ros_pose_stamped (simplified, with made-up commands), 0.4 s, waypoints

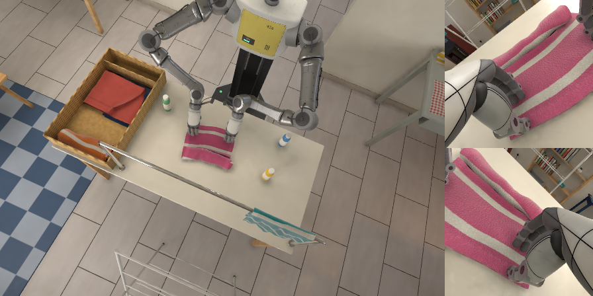R 561 -139 818, 4 1 -100, 97 26 4, 33, tips 15 26 134, 25 75 135, 6 76 135, -11 75 131. L 517 46 818, 4 0 -100, -99 -13 -4, 33, tips 15 -26 134, 25 -75 135, 6 -75 136, -11 -75 131. Base. Camera 1135 114 2218, -35 -5 -93, -39 92 10
right_pose: {position: {x: 0.5608, y: -0.1394, z: 0.8184}, orientation: {x: 0.610, y: 0.792, z: 0.014, w: 0.012}}
right_gripper: {position: 0.0335}
right_thumb: {thumb_x: 0.0145, thumb_y: 0.0258, thumb_z: 0.1340}
right_index: {index_x: 0.0247, index_y: 0.0752, index_z: 0.1352}
right_middle: {middle_x: 0.0064, middle_y: 0.0758, middle_z: 0.1348}
right_ring: {ring_x: -0.0112, ring_y: 0.0751, ring_z: 0.1311}
left_pose: {position: {x: 0.5175, y: 0.0458, z: 0.8180}, orientation: {x: -0.752, y: 0.659, z: -0.013, w: 0.012}}
left_gripper: {position: 0.0330}
left_thumb: {thumb_x: 0.0145, thumb_y: -0.0260, thumb_z: 0.1339}
left_index: {index_x: 0.0246, index_y: -0.0754, index_z: 0.1349}
left_middle: {middle_x: 0.0065, middle_y: -0.0750, middle_z: 0.1356}
left_ring: {ring_x: -0.0111, ring_y: -0.0748, ring_z: 0.1314}
base: {forward: 0.0000, left: 0.0000, turn_left: 0.000}

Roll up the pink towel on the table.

right_pose: {position: {x: 0.5648, y: -0.1384, z: 0.8151}, orientation: {x: 0.610, y: 0.792, z: 0.014, w: 0.012}}
right_gripper: {position: 0.0000}
right_thumb: {thumb_x: 0.0181, thumb_y: 0.0595, thumb_z: 0.1234}
right_index: {index_x: 0.0235, index_y: 0.0563, index_z: 0.1303}
right_middle: {middle_x: 0.0063, middle_y: 0.0647, middle_z: 0.1326}
right_ring: {ring_x: -0.0112, ring_y: 0.0695, ring_z: 0.1312}
left_pose: {position: {x: 0.5216, y: 0.0464, z: 0.8143}, orientation: {x: -0.754, y: 0.656, z: -0.012, w: 0.012}}
left_gripper: {position: 0.0000}
left_thumb: {thumb_x: 0.0177, thumb_y: -0.0595, thumb_z: 0.1228}
left_index: {index_x: 0.0234, index_y: -0.0569, index_z: 0.1295}
left_middle: {middle_x: 0.0065, middle_y: -0.0642, middle_z: 0.1317}
left_ring: {ring_x: -0.0111, ring_y: -0.0694, ring_z: 0.1314}
base: {forward: 0.0002, left: 0.0000, turn_left: 0.000}
